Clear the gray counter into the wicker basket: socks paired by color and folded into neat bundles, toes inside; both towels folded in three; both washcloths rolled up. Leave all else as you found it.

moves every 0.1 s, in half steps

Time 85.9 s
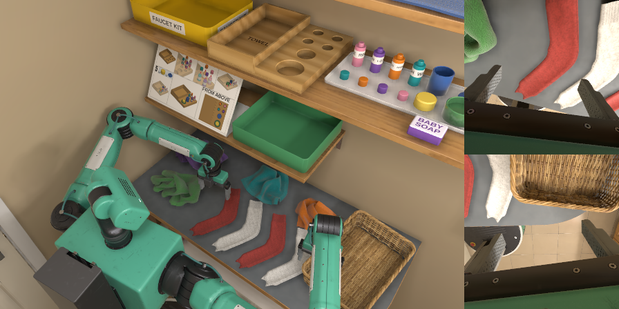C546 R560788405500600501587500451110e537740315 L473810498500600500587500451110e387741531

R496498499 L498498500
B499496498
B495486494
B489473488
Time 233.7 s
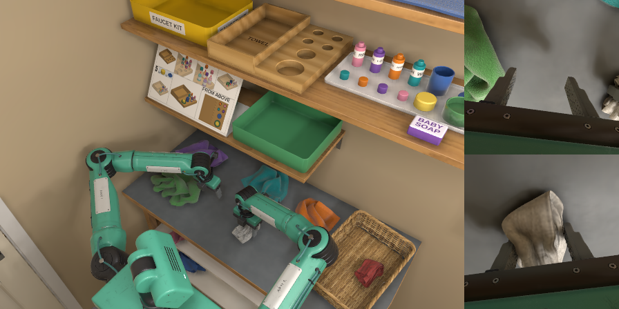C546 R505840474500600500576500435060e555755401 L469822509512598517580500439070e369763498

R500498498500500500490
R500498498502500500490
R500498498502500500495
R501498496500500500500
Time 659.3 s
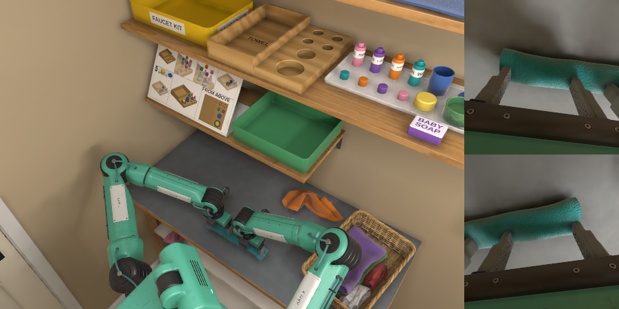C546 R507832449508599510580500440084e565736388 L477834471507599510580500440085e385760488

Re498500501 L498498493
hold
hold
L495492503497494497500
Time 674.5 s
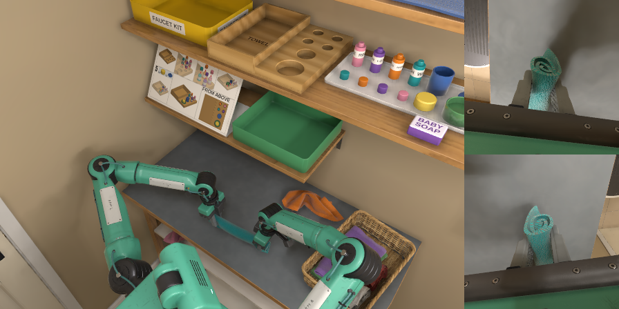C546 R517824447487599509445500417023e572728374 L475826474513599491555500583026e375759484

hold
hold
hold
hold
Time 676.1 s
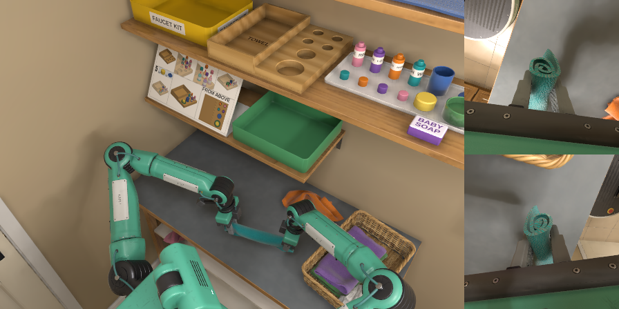C546 R539807436486599506464500407023e587728351 L492808453514599494536500593026e397741484

R559482480500478500500e527522468 L559482453500476500500
R562484483500476500500e526522471 L562484452500476500500
R565488485500476500500e522522477 L562486452500476500500
R567488488500474500500 L564486452500476498500
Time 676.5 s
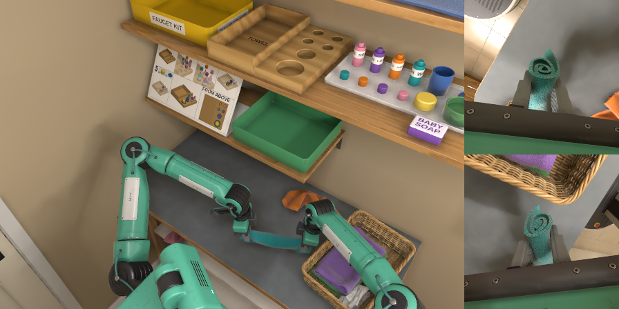C546 R554803432484599503483500402023e592732343 L507805442515599497517500599025e415732480

R568488490500474500500 L562488450500476498500
R569488495500476500500 L564488450500476500500
R568490499499476498500 L564488452500474500500
R565492502499476498500 L563490454499474498500
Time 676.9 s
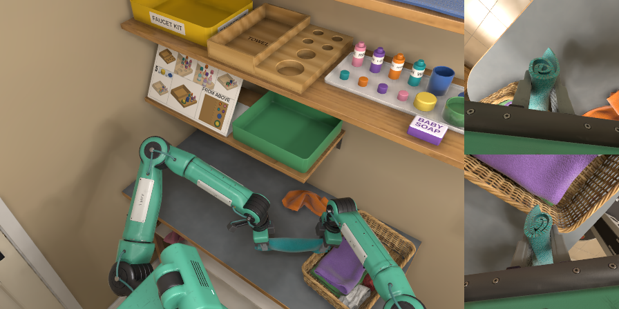C546 R570801430484599500502500400023e596737340 L521802432515599501498500600025e433726474

R563492505500474500500 L561492453499476498500e574478459
R560496509500474500500 L559496455500476500500
R557496512500476498500 L560496457500476500500
R542498513500480498500e497508520 L549498467500480498500
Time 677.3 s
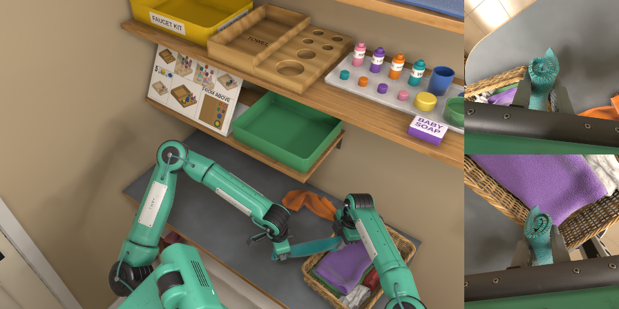C546 R584800432485599497521500402023e598741341 L535801422514599503479500598025e449722464

R519498507 L522498485500490498500
hold
hold
hold
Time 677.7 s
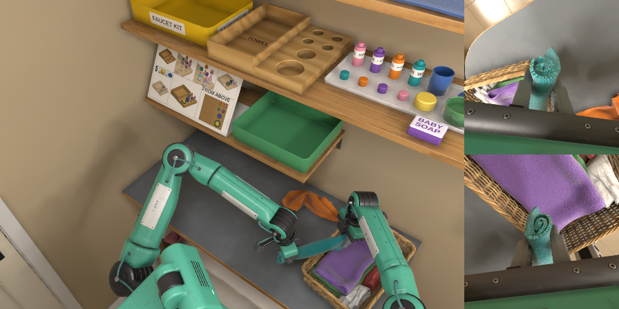C546 R587800433485599496525500403023e598741342 L538801420515599504474500597025e452721462

R498498500
R498498500
hold
hold
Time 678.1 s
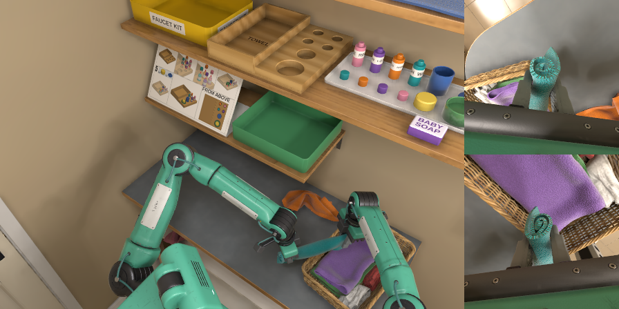C546 R587800433485599496525500403023e598741342 L539801420515599504474500597025e452721462

R496498499500500500495 L496498499500500500494
hold
L498498500
hold
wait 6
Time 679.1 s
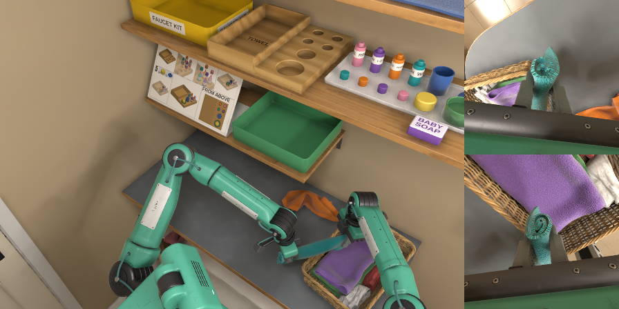C546 R587800433485599496525500403019e598741342 L539801420515599504474500597021e452721462

R496496501 L494498500
R493496502 L493498502
hold
hold
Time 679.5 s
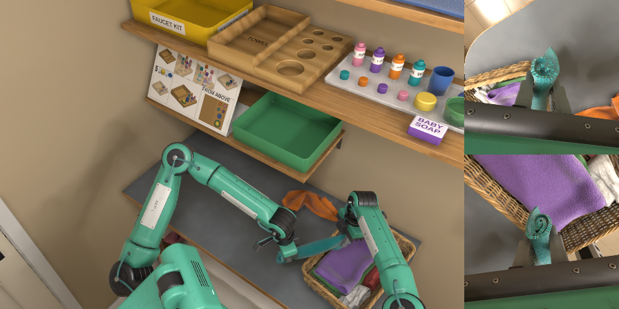C546 R586800434485599496525500403019e598741343 L538801420515599504474500597021e451721462

hold
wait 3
R513498507500494500500 L518498494500494500500
R529498516500488500500 L541498492500490500500
R544500521500484500500 L561500488500486500500
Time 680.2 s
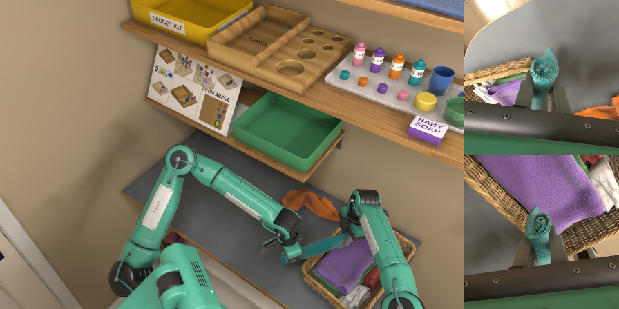C546 R589800435485599496529500404019e598742345 L542801419514599505471500596021e455722460

R551500527500482500500 L571502487500480498500
R551500527500480500500 L571502487500480498500
R547502526500478498500 L567502488500480500500
R543502525500478498500 L560502490500480500500
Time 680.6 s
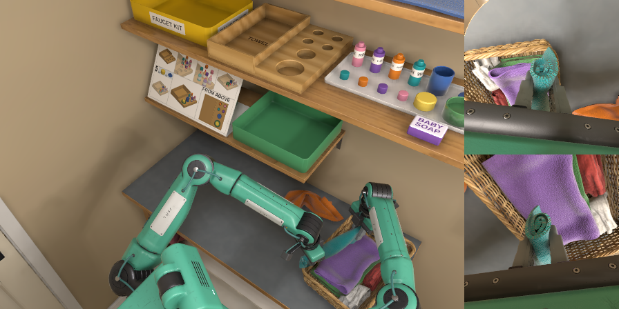C546 R601800442486599493543500410019e597746353 L559802417513599507457500590020e469724451

R539502524500480498500e486514546 L555504493500480498500
R534504521500480500500e485512544 L549506496500480498500
R530504522500480500500 L544506499500480498500
R526506519500480498500 L539508500500478498500
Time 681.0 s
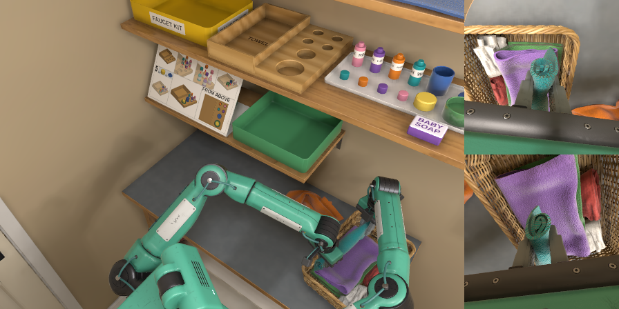C546 R609801446486599492555501417019e594749361 L569804416513599509445500584020e478728444

R522510518500480498500 L532510502500480500500
R516516516500484498500 L526518504500486500500
R513528516500490500500 L521530505500490498500
R511546515500494500500 L519546507500494498500
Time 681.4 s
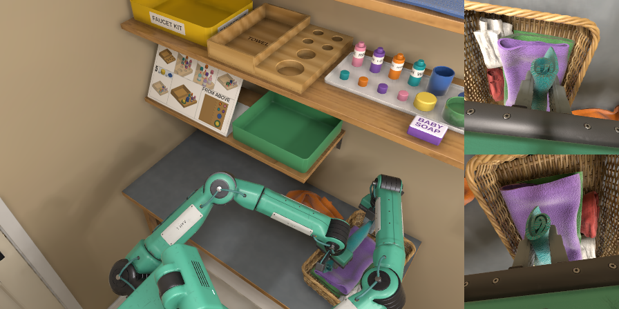C546 R614806451488599490566501425019e592753367 L577809417511599510434500575020e484732440

R509558513500494498500 L517558506500494500500
R506554510 L511554505
R501542504500496498500 L505542503500496498500
R498522501 L500520502500498498500
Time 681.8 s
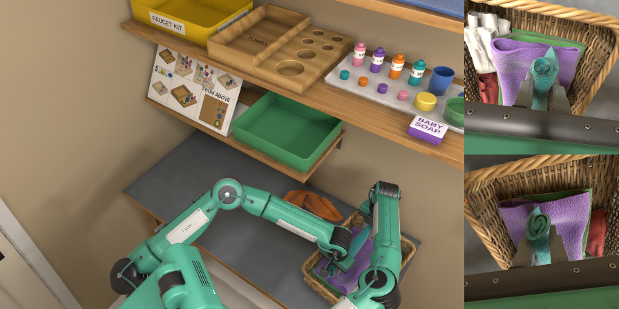C546 R616818453489599490568500427019e592760370 L581820418511599511432500573020e489739440

hold
R498496500500500500500 L496498499
hold
hold
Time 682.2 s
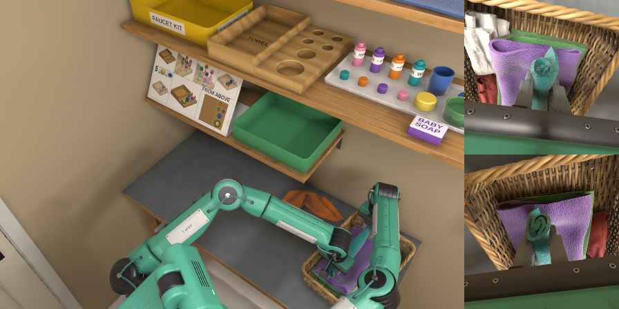C546 R616819453489599490569500427019e592760370 L580821418511599511432500573020e489739440

R496506499 L498508501
R494516499 L496516501
R496520501 L496520501
R493520502 L495520503
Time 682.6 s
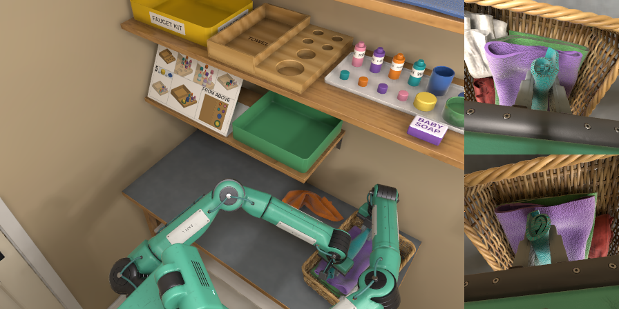C546 R616821453489599490569500427019e593762371 L580824418511599511431500573020e489741441

R487518509 L487518509e500506506
R482516514 L482516516e493500511
R480512516 L481514518e492504515
R482512514 L482512514
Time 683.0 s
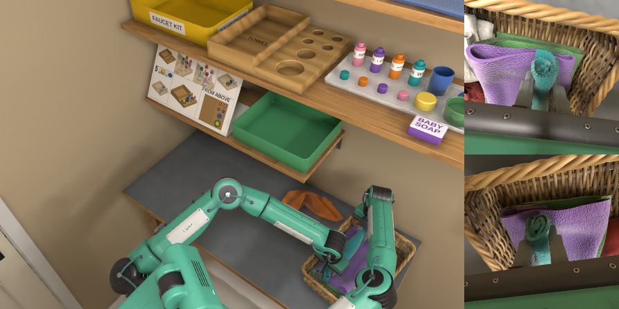C546 R614826456489599489569500427019e592764373 L578828421511599511432500573020e488741443

R483512512 L484510513
R485510511 L484508513
R490504508 L490506508
hold
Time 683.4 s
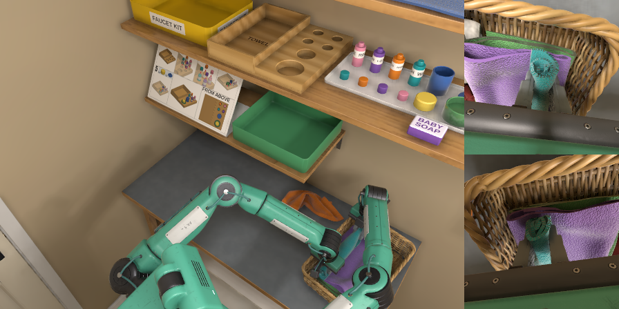C546 R611828459489599489568500427019e590765375 L575831424512599511432500573020e486741445

L496500499
hold
hold
hold
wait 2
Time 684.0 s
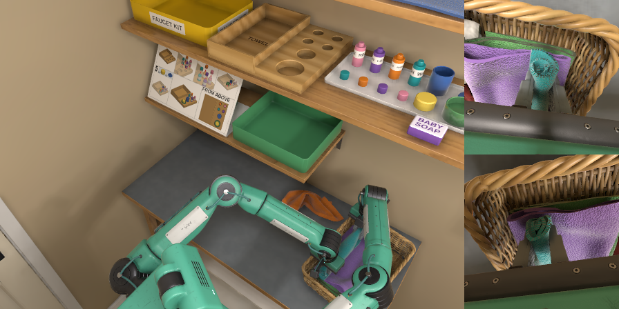C546 R611828459489599489569500427019e590765375 L575831424511599511432500573020e486741445

R496496499500500500511 L496498501500500500510
R496496499500500500523 L498496501500500500522
R498494500 L498496500
R499494498500500500511 L499496498500500500510
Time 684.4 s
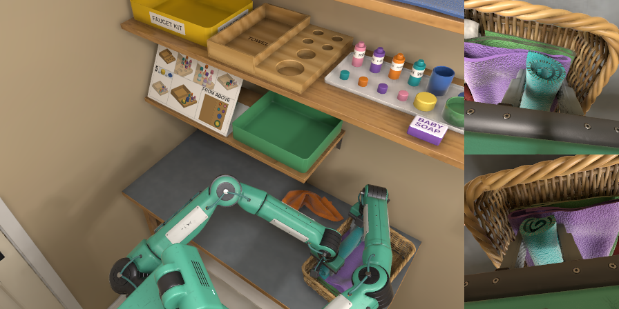C546 R611828459489599489569500427042e590765375 L575831424511599511432500573042e486741445

L499494498
R499496496500500500508 L499494498500500500508
R499494496 L500494498
R499494498 L500494498
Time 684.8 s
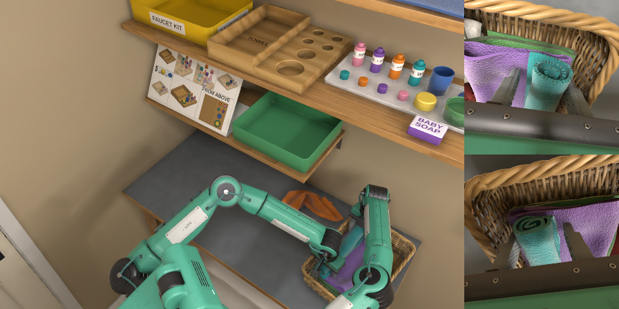C546 R611827458488599489569500427060e591765375 L576830423511599511431500573060e486741445

hold
hold
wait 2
R498478500 L496480499
R498458500 L496460499
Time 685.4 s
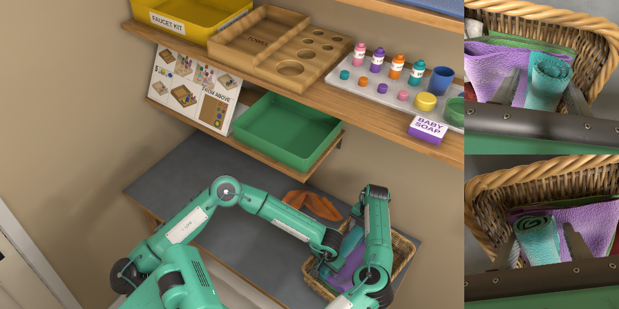C546 R612826458488599489569500427060e590764375 L576828423511599511432500573060e486740445

R497448497 L496450499
R495450495500502500500e490478506 L494450499500502500500
R496450493500506500500 L490450498500506500500
R493450488500508500500 L487450495500508500500
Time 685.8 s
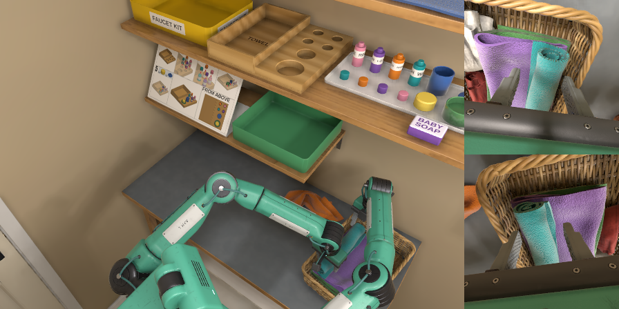C546 R611817458488599489568500426060e589759374 L575819423511599511432500574060e483735445

R492452482500508498500 L481454493500508500500
R491460479500508500500 L479460493500506500500
R493476486 L485476494500504500500
L494492499
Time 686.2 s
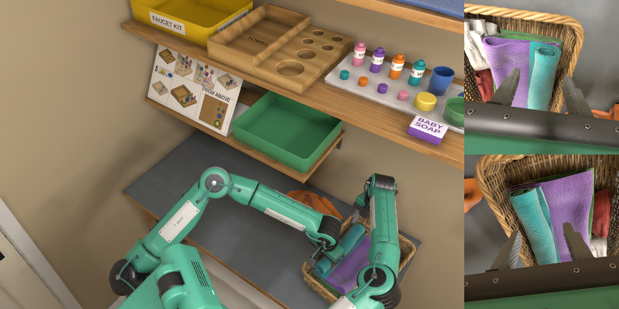C546 R610807454488599490563500422060e591754369 L572810422512599510437500577060e480731445

R498498501
hold
hold
hold
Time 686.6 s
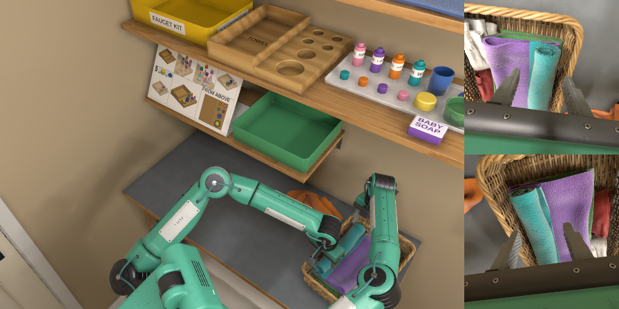C546 R610807454487599490563500423060e591754370 L572810422512599510437500577060e480731445

R497496497
hold
hold
hold
